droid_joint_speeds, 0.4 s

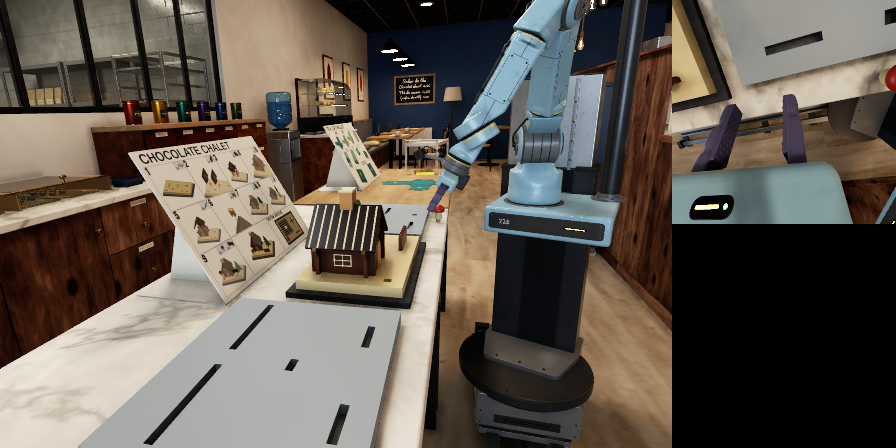R joints -21 32 -38 130 -34 13 -93, 460 -147 908, 14 -45 -88, -95 -31 2, 45. Torso joints 505. Base. Camera 1379 256 1132, -76 -59 -27, -60 80 -5

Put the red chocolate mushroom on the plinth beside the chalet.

[-0.31, 0.11, -0.29, 0.12, 0.17, 0.24, 0.43, 0.37, 0.000, 0.000, 0.000, 0.000]
